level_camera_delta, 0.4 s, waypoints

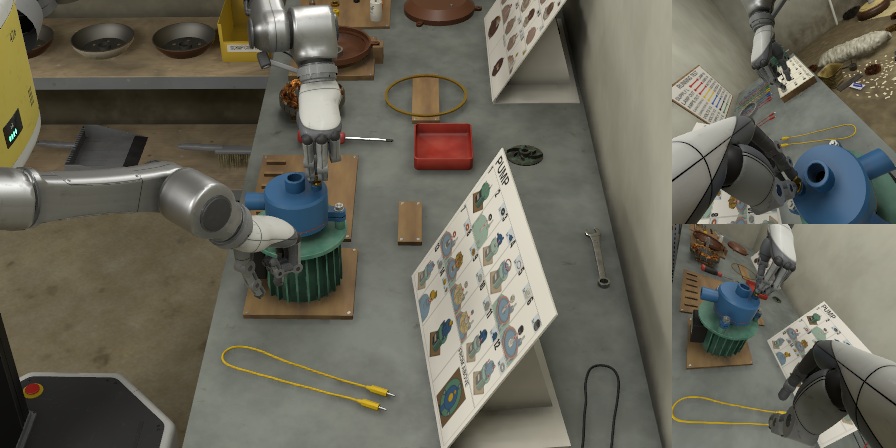R -141 1020 1251, 0 100 0, 75 0 66, 9, tips 16 32 134, 17 69 136, 7 47 81, -11 44 71. L -74 1011 1527, 2 100 0, -9 0 100, 0, tips 17 -42 133, 26 -58 136, 7 -56 135, -11 -47 60. Base. Camera 1246, -2 59 81, 100 4 0

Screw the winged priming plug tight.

R501500501500500500499t500500500i500500500m500500500r500500499 L499500499501596501500t500482494i498510496m499507496r500501500 B500500500
